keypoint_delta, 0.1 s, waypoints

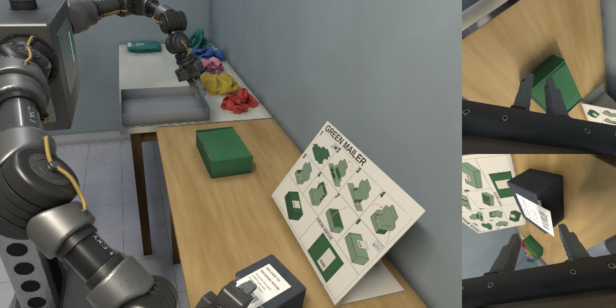R 48 605 444, 38 54 75, -49 81 -33, 60. L -95 545 1338, 43 90 -11, 78 -43 -45, 20. Base. Camera 1529, 2 52 85, 100 -5 0

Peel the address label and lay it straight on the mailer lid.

R502505504503501498502501499 L499500499501500502501500501 B500500500
